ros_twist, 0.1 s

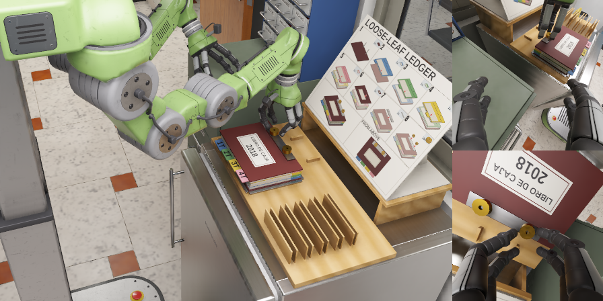R 572 71 85, -1 0 -100, -51 86 1, 31, tips 18 -24 147, 18 23 147, -18 23 147, -18 -23 146. L 489 300 120, 35 -63 -69, -81 -58 12, 126, tips 18 74 147, 18 -74 147, -18 -74 147, -18 74 147. Base. Camera -52 -977 1015, 31 69 -65, 93 -37 5

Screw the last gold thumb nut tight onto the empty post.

right_twist: {linear: {x: -0.029, y: 0.023, z: 0.003}, angular: {x: -0.01, y: 0.02, z: 2.14}}
right_gripper: {position: 0.031}
right_thumb: {thumb_x: 0.000, thumb_y: 0.000, thumb_z: 0.000}
right_index: {index_x: 0.000, index_y: 0.000, index_z: 0.000}
right_middle: {middle_x: 0.000, middle_y: 0.000, middle_z: 0.000}
right_ring: {ring_x: 0.000, ring_y: 0.000, ring_z: 0.000}
left_twist: {linear: {x: 0.000, y: 0.000, z: 0.000}, angular: {x: 0.00, y: 0.00, z: 0.00}}
left_gripper: {position: 0.126}
left_thumb: {thumb_x: 0.000, thumb_y: 0.000, thumb_z: 0.000}
left_index: {index_x: 0.000, index_y: 0.000, index_z: 0.000}
left_middle: {middle_x: 0.000, middle_y: 0.000, middle_z: 0.000}
left_ring: {ring_x: 0.000, ring_y: 0.000, ring_z: 0.000}
cmd_vel: {linear: {x: 0.000, y: 0.000}, angular: {z: 0.00}}
